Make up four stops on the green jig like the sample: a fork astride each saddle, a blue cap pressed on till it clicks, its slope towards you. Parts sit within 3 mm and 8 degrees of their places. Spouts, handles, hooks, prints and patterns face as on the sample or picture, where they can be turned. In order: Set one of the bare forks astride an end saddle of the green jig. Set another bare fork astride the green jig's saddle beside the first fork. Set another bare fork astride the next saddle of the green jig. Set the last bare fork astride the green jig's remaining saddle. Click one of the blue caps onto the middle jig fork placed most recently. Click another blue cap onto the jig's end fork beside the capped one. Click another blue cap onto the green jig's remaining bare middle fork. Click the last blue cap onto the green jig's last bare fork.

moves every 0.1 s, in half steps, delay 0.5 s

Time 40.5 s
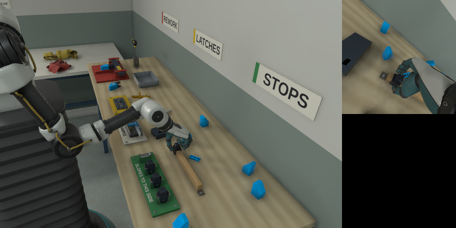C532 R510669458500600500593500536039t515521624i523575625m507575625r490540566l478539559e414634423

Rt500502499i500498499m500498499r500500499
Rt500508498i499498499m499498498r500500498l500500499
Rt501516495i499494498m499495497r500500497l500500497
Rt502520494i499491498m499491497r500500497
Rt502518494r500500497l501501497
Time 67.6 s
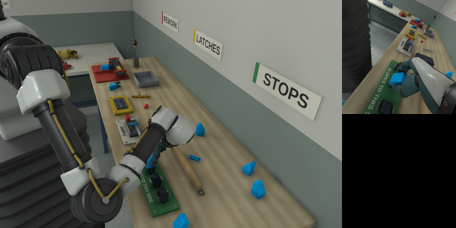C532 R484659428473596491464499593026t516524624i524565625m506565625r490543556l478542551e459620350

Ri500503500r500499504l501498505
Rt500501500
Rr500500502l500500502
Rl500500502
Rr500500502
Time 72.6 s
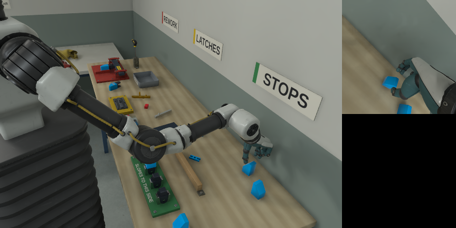C532 R579661433500600500583500556048t515516624i524579625m506579625r490540566l479539560e483612393

Rl500500501
Ri500501500
R497496500t500505500i500494500m500495500
Rt500511500i500488500m500489500
Rt500511500i500488500m500489500
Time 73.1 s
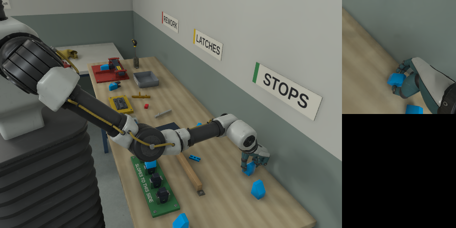C532 R578670433500600500583500555041t515520624i524575625m506576625r490540566l479539559e483612395

Rt500509500i500495500m500490500
Rt500504499i499498499m500499499r500500499l500500499
Rt501515495i499493497m500495497r500500497l500500497
Rt503525491i498488496m500490495l501500497
Rt503527490i498486496m500488495r500500497l501501497
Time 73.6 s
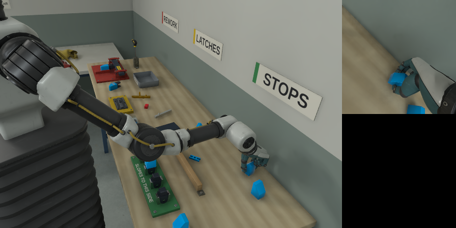C532 R578670433500600500583500555028t515525625i524567626m506568625r490540567l478539560e483612396

Rt503527491i498485496m499487495r500500497l501501497
Rr500500497
Rr500500497l500500498
Rr500500497l500500498
hold
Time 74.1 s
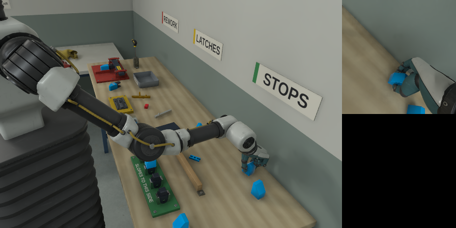C532 R578670433500600500583500555026t515527624i524567625m506568625r490540563l479539557e483612396

Rr500501497l500501498
R493486500
R484470501498496499500
R463452503498486499500
R436436505500476500500r500501499l500501499
R411426506502466501500
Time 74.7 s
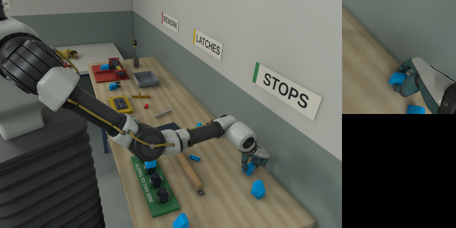C532 R578670433500600500583500555025t515527624i524566625m506567625r490540559l479540553e483612396

R390418511502458501500
R377418511499454502500r499502499
R370438514499450502500
R370464514500450503500
R369486515500448503500
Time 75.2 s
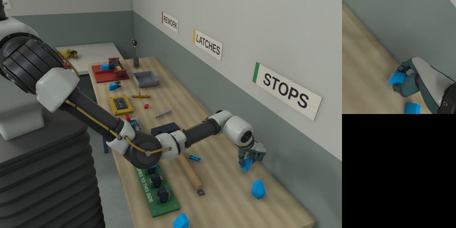C532 R571662434501600500577500563025t515527624i524566625m506567625r490541556l478542551e478618385

R370494514500450503500
R370496514500450503500
R370498514500450503500
R370498514500448503500
R370500514500450503500
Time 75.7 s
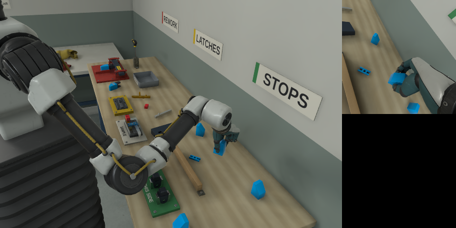C532 R542648437501600500548500588025t515527624i524566625m506567625r490543556l478542551e470621367

R372502515499450502500
R371508516499450502500
R372514515502450501500
R380518514500452503500
R407514511500464503500
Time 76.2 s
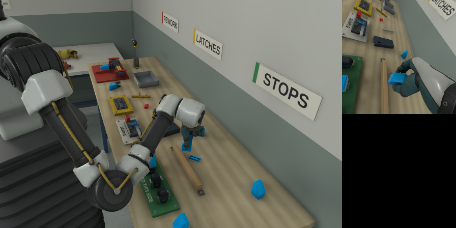C532 R512648440500600500509500600025t515527624i524566625m506567625r490543556l478542551e461624359

R438510509499476502500
R471504506500488500500
hold
hold
hold
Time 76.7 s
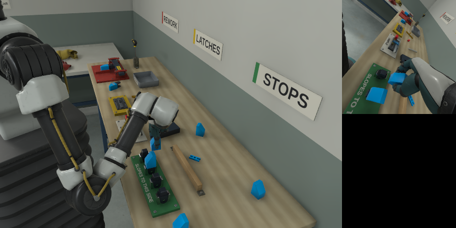C532 R483651443500600500470500595025t515527624i524566625m506567625r490543556l478542551e443634369

R498498503t502527491
R498500503
R498508503
R498520503502502501500
R499526502
